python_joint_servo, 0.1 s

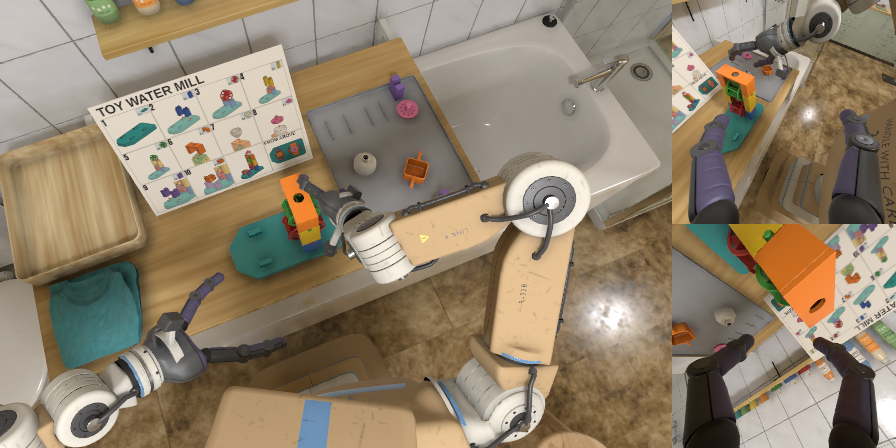R joints 132 26 -114 131 -70 -22 143, 468 -187 1098, 74 5 -67, 42 75 52, 69, tips 0 -43 146, 0 43 146. L joints 98 32 -40 144 -74 5 -115, 275 15 1215, 25 -82 -52, -89 -40 21, 126, tips 0 75 146, 0 -74 147. Torso joints 507. Base. Camera 141 -80 1880, 30 -12 -95, -37 -93 0
right.servo_j([2.309, 0.453, -1.982, 2.282, -1.220, -0.387, 2.501])
right.gripper.move(0.069)
right.move_thumb(0.000, -0.043, 0.146)
right.move_index(0.000, 0.043, 0.146)
left.servo_j([1.711, 0.557, -0.702, 2.506, -1.285, 0.087, -2.015])
left.gripper.move(0.126)
left.move_thumb(0.000, 0.075, 0.146)
left.move_index(0.000, -0.074, 0.147)
torso.move(0.507)
base.move(0.000, 0.000, 0.000)

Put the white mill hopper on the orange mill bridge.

right.servo_j([2.234, 0.545, -2.024, 2.320, -1.184, -0.546, 2.690])
right.gripper.move(0.070)
right.move_thumb(0.000, -0.044, 0.146)
